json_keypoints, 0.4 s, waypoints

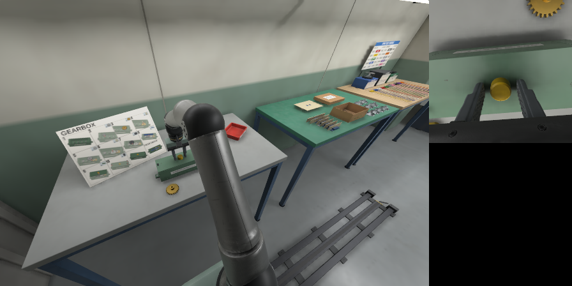R 619 15 94, 0 0 -100, 0 100 0, 44. Base. Camera 10 112 650, 70 -35 -62, -45 -90 0
{"arm": {"points": [619.4, 15.0, 213.6, 619.3, -16.8, 93.6, 619.6, 47.0, 93.6]}, "base": [0.0, 0.0, 0.000]}

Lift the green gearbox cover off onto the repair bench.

{"arm": {"points": [619.9, 15.6, 215.7, 619.8, -3.0, 95.6, 620.0, 34.5, 95.7]}}
